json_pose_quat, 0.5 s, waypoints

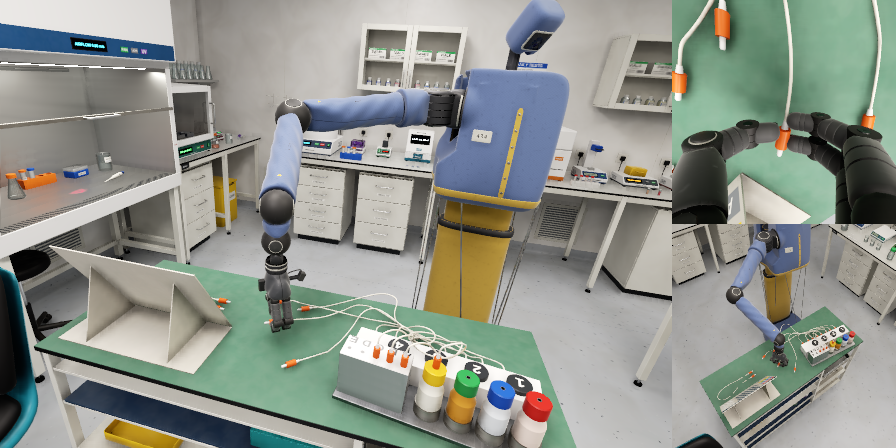R 817 -500 41, 0 1 -100, 69 72 1, 6, tips 0 -16 158, 15 12 160, -15 14 160. Base. Camera 1560 -61 718, -86 -32 -38, -37 93 6
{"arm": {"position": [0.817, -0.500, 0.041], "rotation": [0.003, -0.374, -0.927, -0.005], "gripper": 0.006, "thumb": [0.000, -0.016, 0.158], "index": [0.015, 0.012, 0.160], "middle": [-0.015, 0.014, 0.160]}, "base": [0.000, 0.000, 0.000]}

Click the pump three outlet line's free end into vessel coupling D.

{"arm": {"position": [0.815, -0.501, 0.041], "rotation": [-0.001, -0.371, -0.928, -0.008], "gripper": 0.000, "thumb": [0.000, -0.002, 0.149], "index": [0.015, 0.000, 0.153], "middle": [-0.015, 0.002, 0.153]}, "base": [0.000, 0.000, -0.001]}
